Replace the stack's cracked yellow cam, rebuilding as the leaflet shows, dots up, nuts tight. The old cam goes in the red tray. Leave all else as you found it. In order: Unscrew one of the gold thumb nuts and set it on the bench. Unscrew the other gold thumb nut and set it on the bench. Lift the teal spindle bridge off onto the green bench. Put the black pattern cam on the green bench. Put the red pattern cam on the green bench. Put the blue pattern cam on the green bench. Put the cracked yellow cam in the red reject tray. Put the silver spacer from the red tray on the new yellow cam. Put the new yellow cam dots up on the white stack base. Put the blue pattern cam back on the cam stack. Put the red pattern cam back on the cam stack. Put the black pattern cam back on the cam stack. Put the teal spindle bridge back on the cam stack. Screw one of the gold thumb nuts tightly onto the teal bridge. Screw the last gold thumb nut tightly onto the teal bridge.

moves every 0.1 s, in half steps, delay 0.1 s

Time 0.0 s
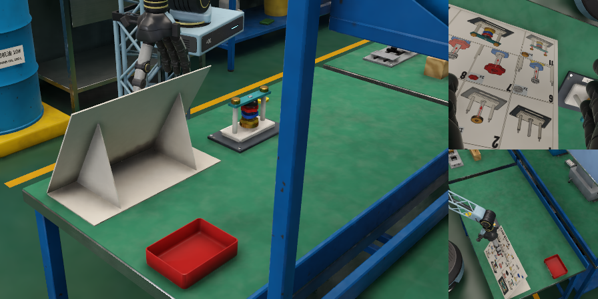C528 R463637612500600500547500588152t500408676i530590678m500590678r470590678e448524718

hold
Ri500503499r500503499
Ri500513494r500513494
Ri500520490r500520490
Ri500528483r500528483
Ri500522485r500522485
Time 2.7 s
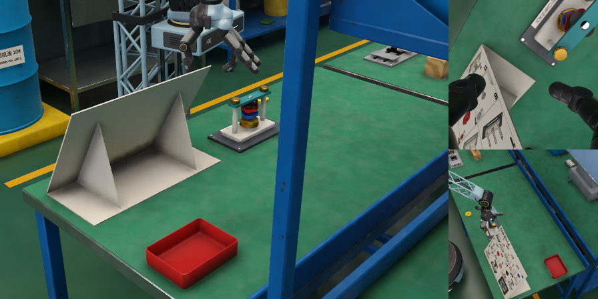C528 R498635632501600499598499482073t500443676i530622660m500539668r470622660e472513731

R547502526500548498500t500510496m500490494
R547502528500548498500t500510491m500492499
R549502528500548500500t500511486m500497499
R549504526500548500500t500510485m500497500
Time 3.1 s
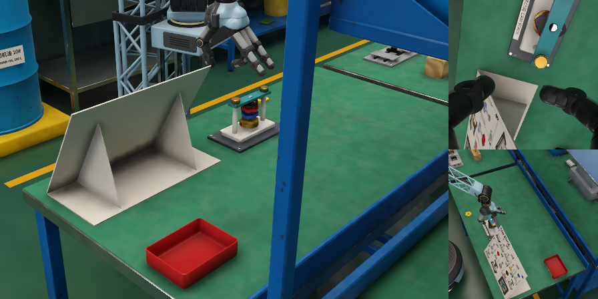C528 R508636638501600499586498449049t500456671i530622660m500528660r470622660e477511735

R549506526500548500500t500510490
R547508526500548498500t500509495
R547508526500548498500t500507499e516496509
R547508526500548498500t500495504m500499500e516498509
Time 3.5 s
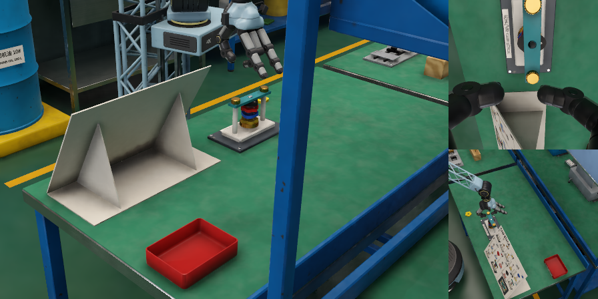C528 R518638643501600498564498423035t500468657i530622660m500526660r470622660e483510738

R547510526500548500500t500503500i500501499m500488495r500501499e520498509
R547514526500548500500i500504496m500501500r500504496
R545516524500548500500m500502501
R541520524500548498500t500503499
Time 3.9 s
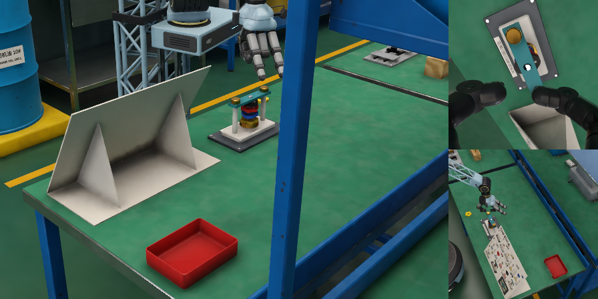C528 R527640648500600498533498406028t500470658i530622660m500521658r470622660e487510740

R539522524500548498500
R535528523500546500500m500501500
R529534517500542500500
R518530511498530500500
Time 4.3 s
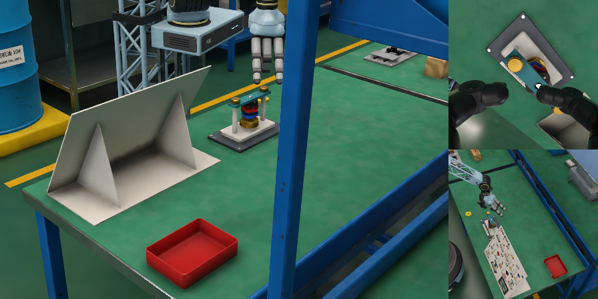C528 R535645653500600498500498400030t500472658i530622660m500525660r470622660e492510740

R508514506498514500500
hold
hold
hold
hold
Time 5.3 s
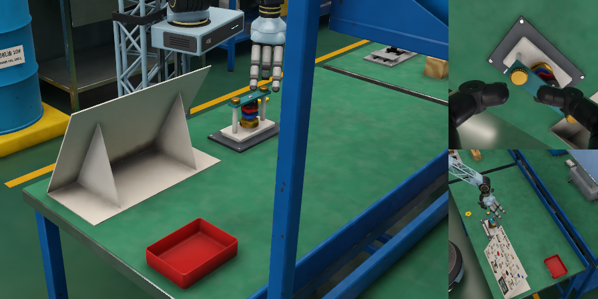C528 R536652654500600498490498401030t500472658i530622660m500525660r470622660e496512738

R494534506
R500524502
R500516500
R500514500
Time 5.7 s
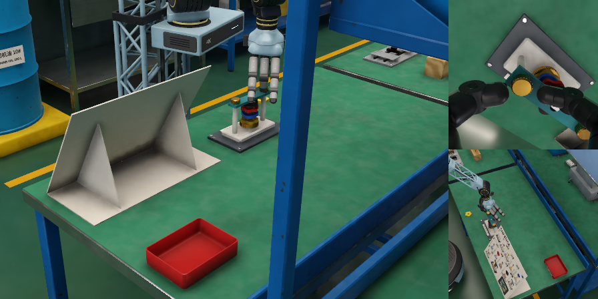C528 R535659655500600498490498401030t500472658i530622660m500525660r470622660e497514734

R500510502
hold
hold
hold
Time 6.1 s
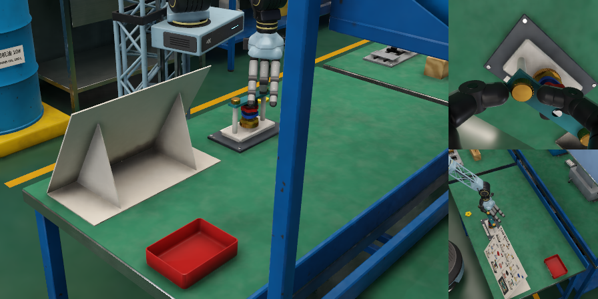C528 R535661655500600498490498401030t500472658i530622660m500525660r470622660e497514733

Rt500502500i500503497m500498500r500503497
Rt500505500m500495500
R500500500500498500500
Rt500504500m500495500
R500500500500498500500t500498500m500495500
R500500500500492500500t500502498i500502498m500494497r500502498
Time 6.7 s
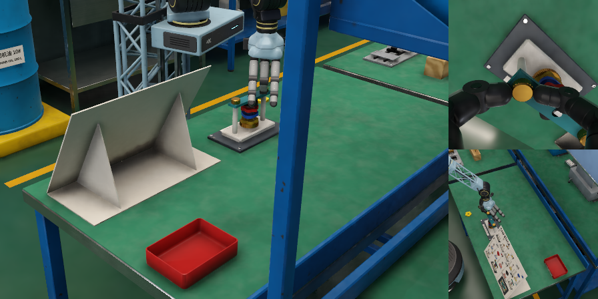C528 R535661655500600498491498400022t500476658i530621660m500521660r470621660e497514733

R500500500500462500500t500507496i500499501m500488493r500499501
R500500500500428500500t500511495i500495504m500483490r500495504
R500500500500410500500i500493506r500493506
R500500502500406500500t500511496i500492506m500483492r500492506e463502484
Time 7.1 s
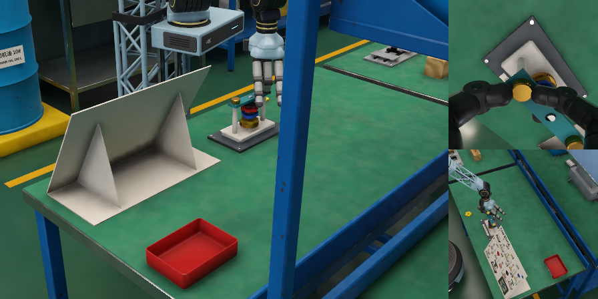C528 R535661655501600498517498401019t500477657i530619662m500519659r470619662e495514732

R502500502500406500500i500493505r500493505
R500500502500404498500i500495503m500482491r500495503
R502502502500404498500
R500502502500404498500
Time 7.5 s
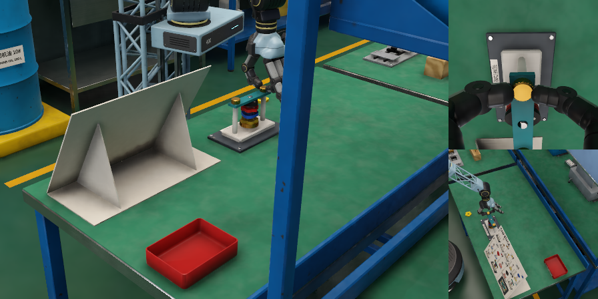C528 R535661655502600499575497434018t500478657i530607671m500519659r470607671e488515729

R500502504500404500500
R500502504498402500500
R500502504500402500500e461510480
R500502504500404500500
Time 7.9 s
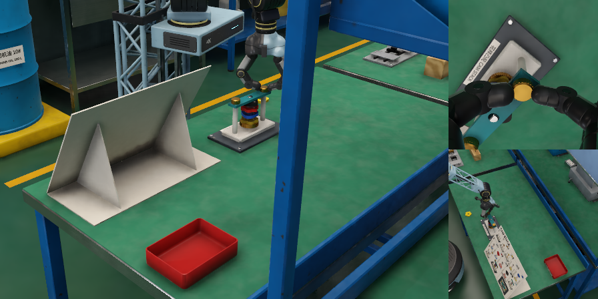C528 R536661655503600500600497497018t500478657i530603674m500519659r470602674e482516726

R498502504500404500500
R498502504500400498500
R498504504500398498500
R496504504500400500500
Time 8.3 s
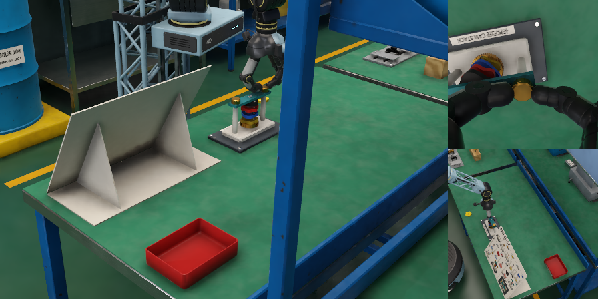C528 R536661655503600502578497562018t500478657i530602674m500519659r470602674e474519721

R496504504500400500500e459520472
R496504504500398500500
R496504502500396500500
R496504502500396500500
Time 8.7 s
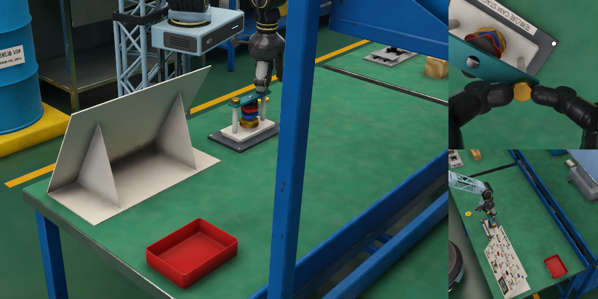C528 R536661656501600503517497599018t500477657i530602674m500518659r470602674e466522716

R494504502500396500500
R494504502500400498500e453530470
R496504502500432500500
R496504500500472500500
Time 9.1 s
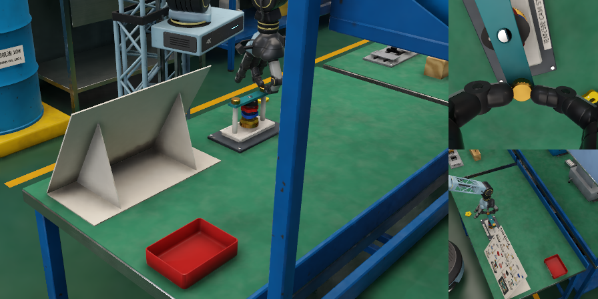C528 R535661656499600502446498584018t500477657i530602674m500518659r470602674e458527711

hold
hold
R500504502502502500500t500509495i500505497m500486493r500505497
R504504502t500504499i500502499m500494498r500502499
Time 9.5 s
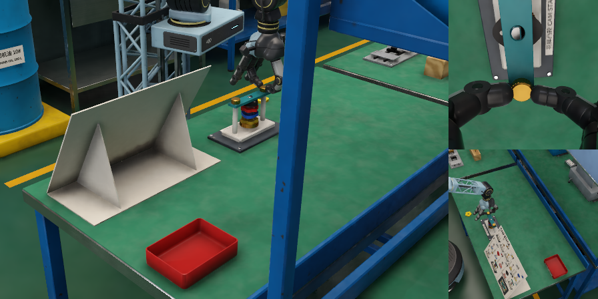C528 R535661656499600502435498576018t500477657i530602674m500518659r470602674e456529709

R504502502500504500500t500499500i500500501m500500501r500500501
R504502502500512500500m500501500r500499501
R502502500500546500500t500499500
R502502498502582500500t500499500i500501500m500500499r500498501
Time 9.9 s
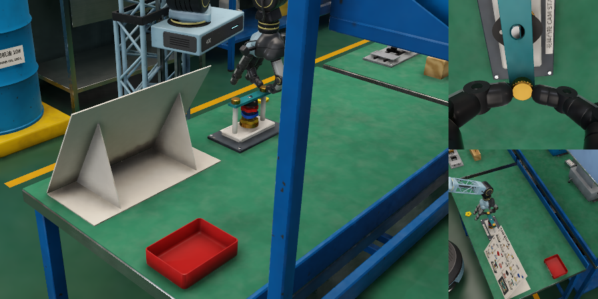C528 R536661656499600502438498578021t500476657i530602674m500520660r470602674e457529709

R504500500500602500500t500497500i500505497m500503499r500504498
R502500498500606500500t500494500i500509494m500505499r500509494
R500500498500606500500i500513491m500506500r500514491
R500498498502604500500t500498501i500515489m500503501r500515489
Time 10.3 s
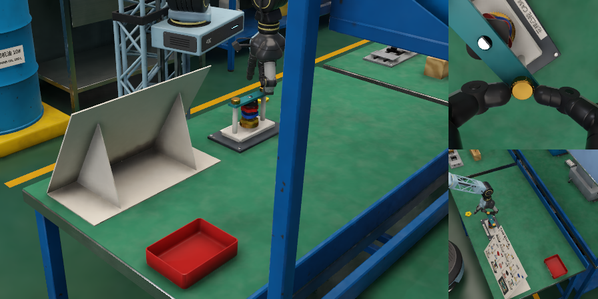C528 R536661656501600503498497600026t500473657i530606671m500523659r470606672e464524714

R500498498502602502500i500512491
R500500498500600502500t500501500i500508493r500508493
R500500498500600500500t500501500i500505496r500506495e533486523
R500500500500600500500i500504496
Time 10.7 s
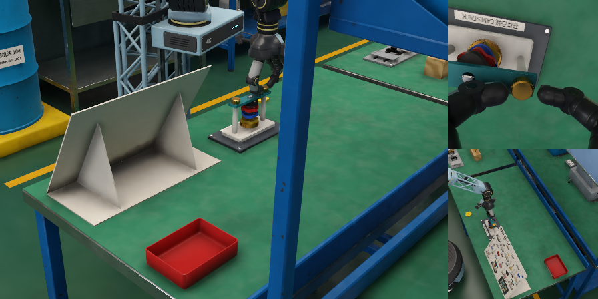C528 R536661655502600503566497575031t500471658i530621661m500526660r470620661e473520719

R498500498500602500500
R498500498500600502500i500502498r500501499
R498498498500598500500
R498498498500598500500
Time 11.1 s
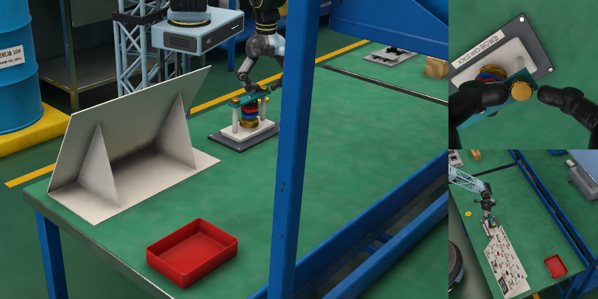C528 R536661655503600501599497512031t500472658i530624657m500526660r470624657e480517724

R498500500500596500500
R498500502502596500500e527494515
R498500502502596500500
R498498502500596502500
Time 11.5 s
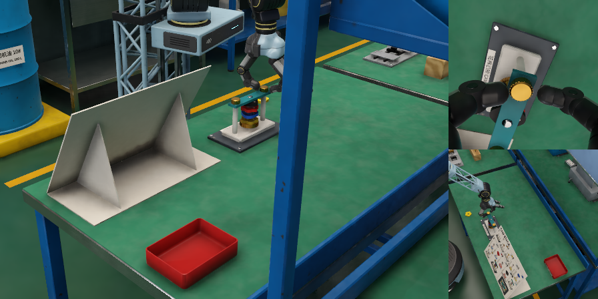C528 R536661655503600499584497446031t500472658i530625657m500526660r470624657e487515728

R500500502500594502500
R500500502500592500500
R496500502500592500500
R498500502500586500500
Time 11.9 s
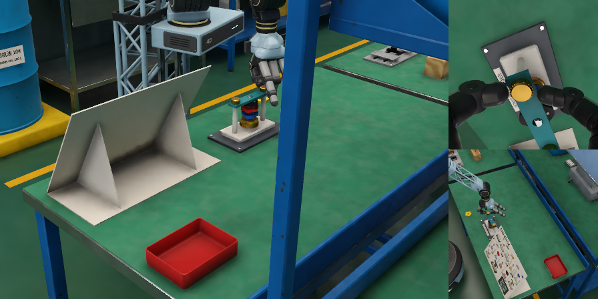C528 R535661655502600498531498405031t500472658i530625657m500526660r470624657e493514731

R500500502500556502500
R500500500
R500500500500502500500
hold
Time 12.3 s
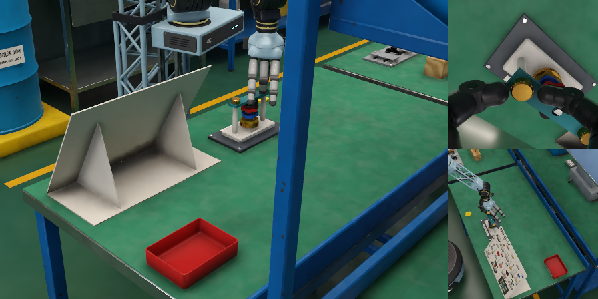C528 R535661655500600498489498401031t500472658i530625657m500526660r470624657e498514734

hold
Rt500502500m500498500
R500500500500498500500t500505500m500495500
Rm500495500
R500500500500498500500t500504500m500495500
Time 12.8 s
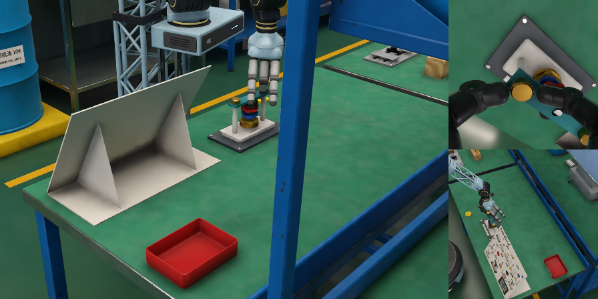C528 R535661655501600498490498401027t500473658i530625657m500524660r470624657e497514733

R500500500500498500500t500499499m500499499
R500500500500492500500t500502498i500496503m500495497r500497503
R502500498500462500500t500505497i500493506m500490495r500493506
R502500498500428500500t500508496i500493506m500488494r500493506e471502485
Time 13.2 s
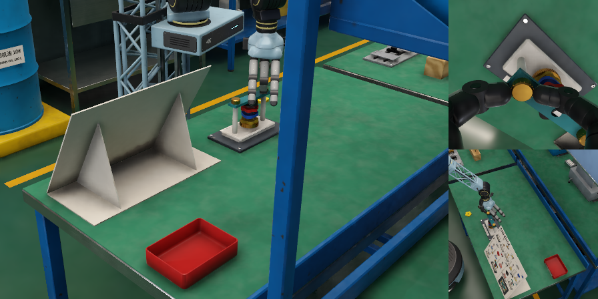C528 R535661655501600498493498400022t500475657i530624658m500520659r470624657e497514733

R502500498500408500500t500507497i500492506r500492506
R502500500500406500500t500509497i500492506m500488495r500492506
R502500500500406500500i500492506r500492506
R502500498500406500500i500492505r500492505
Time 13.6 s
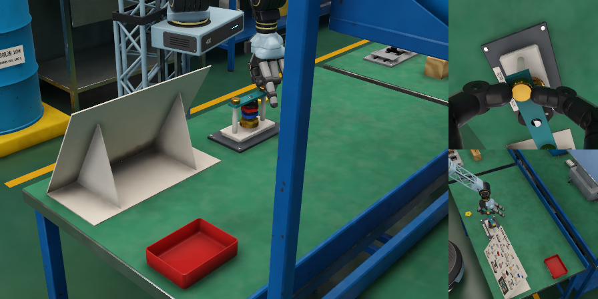C528 R535661655502600498549498413019t500476657i530614665m500518658r470615665e491515730

R502502498500404498500i500492505r500492505
R502502498500404498500i500492505r500493504
R502502500500404498500i500492505r500493504e461510478
R504502500500404500500i500493504r500494503
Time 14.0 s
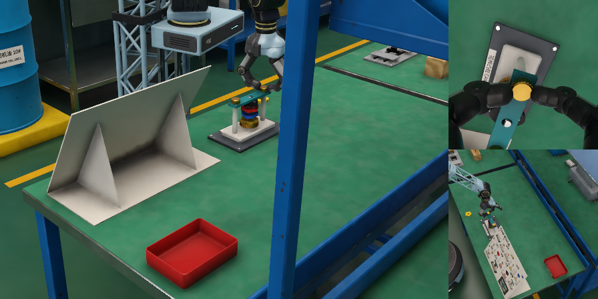C528 R536661655503600500593497463018t500477657i530605671m500518659r470605671e485516727

R504502500500402500500
R504502500498400500500r500496502
R502502500498398498500i500498500r500496502
R502502502500398498500
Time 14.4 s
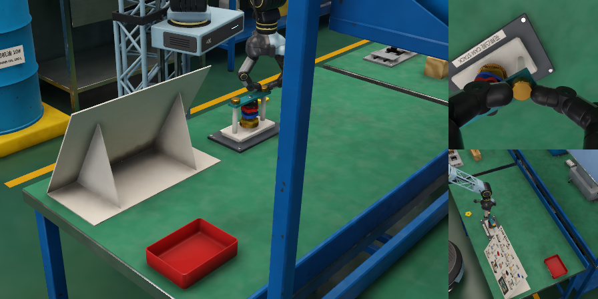C528 R536661655503600501595497532018t500477657i530599675m500518659r470599674e478518723

R502502502500400500500i500498501r500497501e459520470
R502502502500400500500
R502504502500398500500
R502504502500398500500
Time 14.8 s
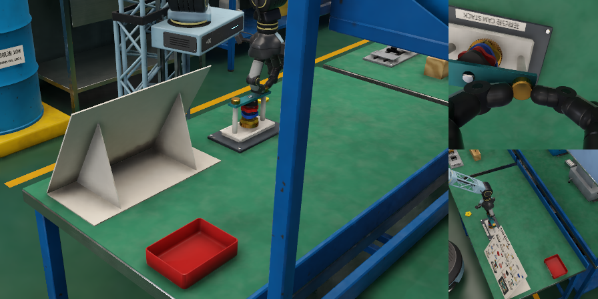C528 R536661655502600502550497587018t500477657i530597676m500518659r470595676e470521718

R500504502500396500500
R500504502500394500500
R500504502500394500500
R500504502500402500500
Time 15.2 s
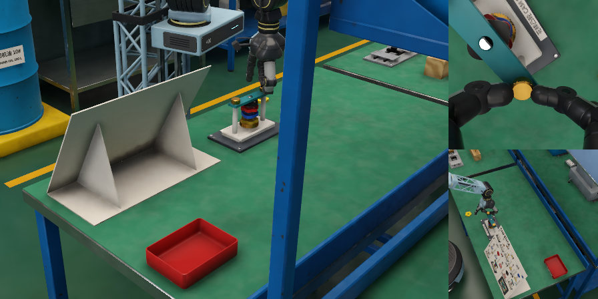C528 R536661656500600503478497597018t500477657i530596676m500518659r470595676e462525713

R500504500500436500500
hold
hold
hold
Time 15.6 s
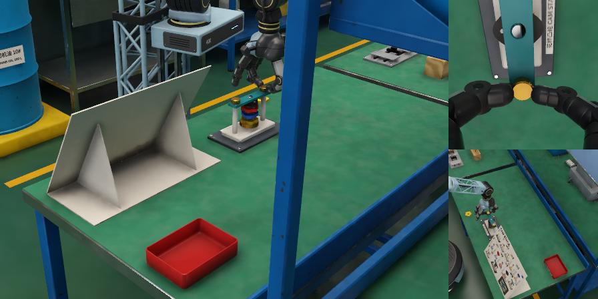C528 R536661656499600502435498576018t500477657i530596676m500519659r470595676e457528710

Rt500504498m500493497
R502502500t500499500m500499500
R502502500502504500500m500501500
R502502502502512500500t500499500
R502502500500544500500t500499500e512492507
R502500500500582500500t500498500m500501500
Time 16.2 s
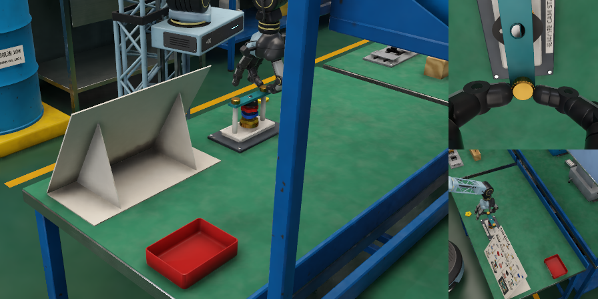C528 R536661656499600503438497578021t500476657i530596676m500521660r470595676e457528710

R502500500500602500500t500495500m500503500
R502498498500606500500t500495500m500504499
R500500498500606500500t500497500i500504498m500503500r500504498
R500498498502604500500i500516491r500516492
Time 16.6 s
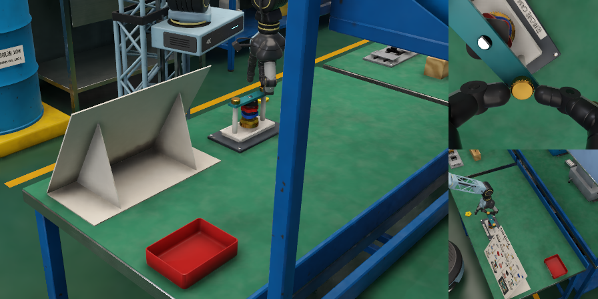C528 R537661656501600503498497600027t500473657i530596676m500523660r470595676e464524714

R500500498502602500500t500500501i500520487m500501501r500517491
R500500498500600502500i500520487r500516490
R500500498500600502500i500514489r500512491
R498498498500600500500i500509493r500511491
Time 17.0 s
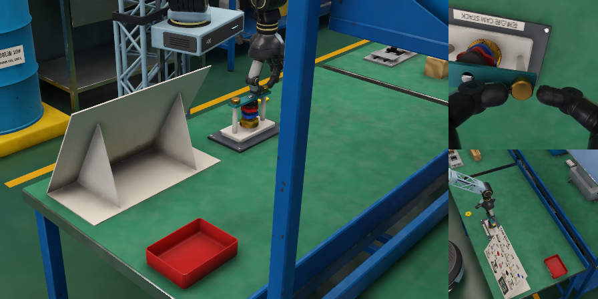C528 R536661655503600502566496575030t500472658i530615665m500525660r470612667e473520719

R498498498500600500500r500509493e529488521
R498500498500600500500r500506495
R498500500502600500500i500504496
R498500500502598500500
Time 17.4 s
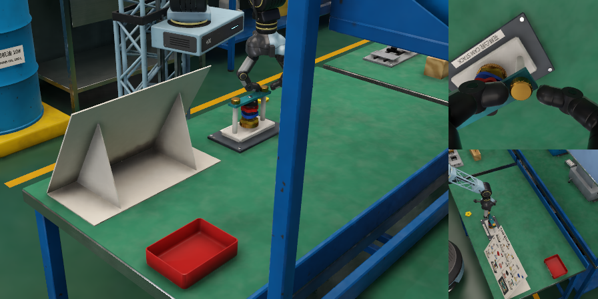C528 R536661655504600501599496513030t500472658i530622660m500525660r470624658e479517724

R498498500500596502500i500503497
R498500500500596502500i500504496
R498500500500596500500i500503497
R498500502500594500500i500505496
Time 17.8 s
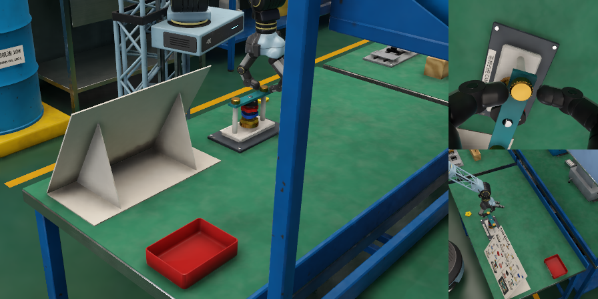C528 R536661655503600499584497446030t500472658i530621660m500525660r470624657e487515728

R498500502500594500500
R500500502500592502500i500504497
R498500502500592502500i500501499e526498511
R500500502500586500500
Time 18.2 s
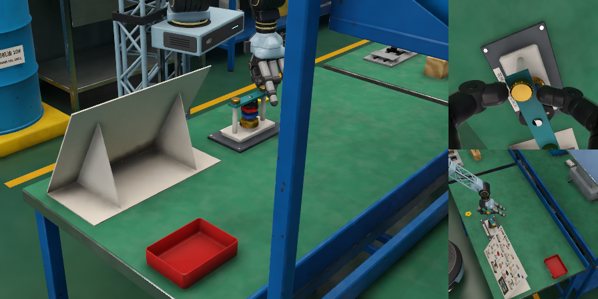C528 R535661655502600498531497405030t500472658i530625656m500525660r470624657e494514732

R498500502500556500500
R500500502500522500500
hold
hold
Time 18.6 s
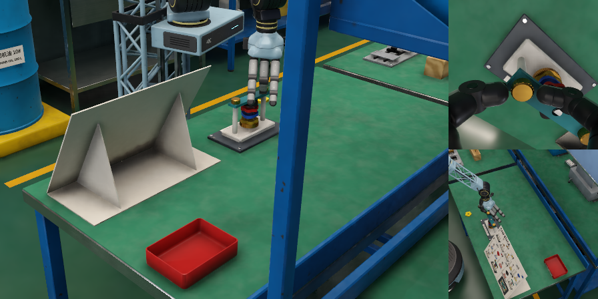C528 R535661655501600498489498401030t500472658i530623658m500525660r470624657e497514733

Rt500502500m500498500
R500500500500498500500t500505500m500495500
Rt500505500
R500500500500498500500t500504500m500495500
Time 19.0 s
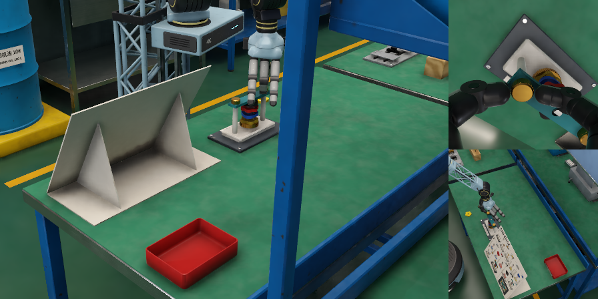C528 R535661655501600498490498400025t500474658i530623659m500522660r470624657e497514733

R500500500500498500500t500500499m500498499
R500500500500490500500t500503498i500499501m500493497r500497502
R500500498500460500500t500506496i500495504m500488493r500493506
R500500498500428500500t500508496i500491507m500487493r500493506
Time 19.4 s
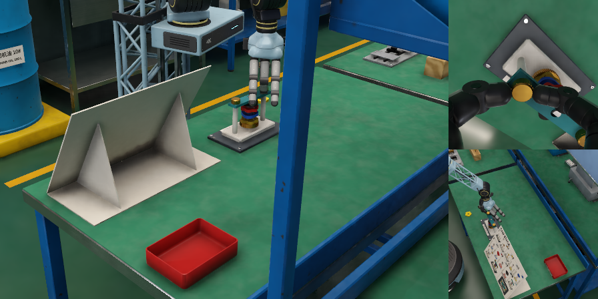C528 R535661655501600498496498400021t500476657i530622659m500520660r470622659e496514733

R500500498500410500500t500509497i500491507m500486494r500492506
R502500498500408500500i500492506r500492506
R502500498500408500500t500509497i500492505r500492506
R502500498500406500500i500492505r500492505
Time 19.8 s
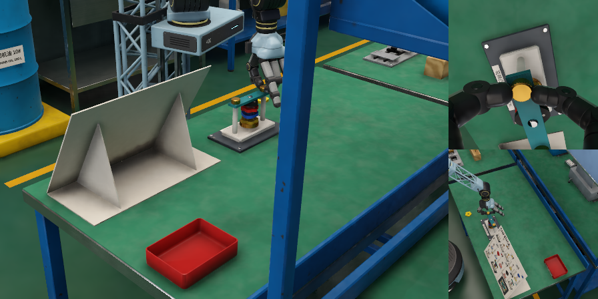C528 R535661655502600498555498417019t500476657i530612667m500518659r470613666e492515730

R502500498500404498500t500509496i500492505r500492505
R502500498500402498500i500492505r500493504e461508478
R502500500500402498500r500492504
R504502500500404500500
